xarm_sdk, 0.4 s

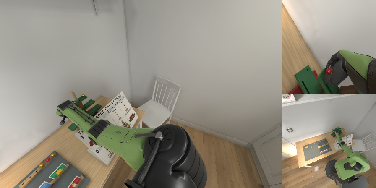R 779 -195 166, 22 -29 -93, 94 33 12, 21, tips 15 32 122, 24 69 125, 6 68 125, -10 40 66. Base. Head -60 39. Camera 90 -73 736, 39 -68 -62, -87 -50 0
arm.set_servo_cartesian([778.7, -195.5, 165.6, 173.0, 20.0, 106.9])
arm.set_gripper_position(189)
arm.move_thumb(15.1, 32.1, 122.1)
arm.move_index(23.6, 69.1, 125.4)
arm.move_middle(6.5, 67.7, 125.3)
arm.move_ring(-9.8, 39.8, 65.7)
base.move(0.0, 0.0, 0.0)
head.move(-60.3, 38.8)

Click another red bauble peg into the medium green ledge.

arm.set_servo_cartesian([782.1, -193.9, 157.5, 175.0, 25.4, 113.6])
arm.set_gripper_position(272)
arm.move_thumb(14.9, 21.4, 125.0)
arm.move_index(23.6, 67.8, 125.2)
arm.move_middle(6.5, 68.3, 125.1)
arm.move_ring(-9.8, 40.1, 66.3)
base.move(-0.1, 0.0, 0.0)
head.move(-60.2, 38.8)
